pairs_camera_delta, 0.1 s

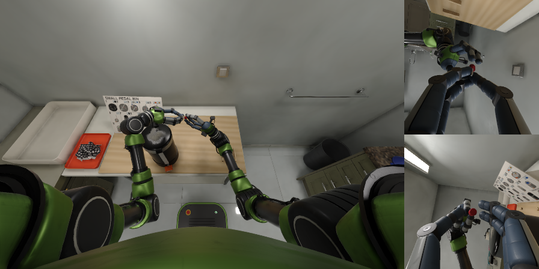R -74 -89 720, -87 -48 3, -13 29 95, 27, tips 0 -23 146, 12 21 146, -12 21 147. L -112 -94 701, 90 0 45, -26 -82 51, 0, tips 0 5 145, 12 -8 146, -12 -2 146. Base. Head 0 58. Camera 1762, 0 -53 -85

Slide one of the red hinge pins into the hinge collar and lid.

R: position x=-9 y=-4 z=+0 rotation rx=-0.4 ry=+0.1 rz=+0.8 grip=+1 thumb thumb_x=+0 thumb_y=+0 thumb_z=+0 index index_x=+0 index_y=+0 index_z=+0 middle middle_x=+0 middle_y=+0 middle_z=+0 | L: position x=+0 y=+0 z=+0 thumb thumb_x=+0 thumb_y=-8 thumb_z=-4 index index_x=+0 index_y=+9 index_z=-4 middle middle_x=+0 middle_y=+5 middle_z=-2 | base forward=+0 left=+0 turn_left=+0.0
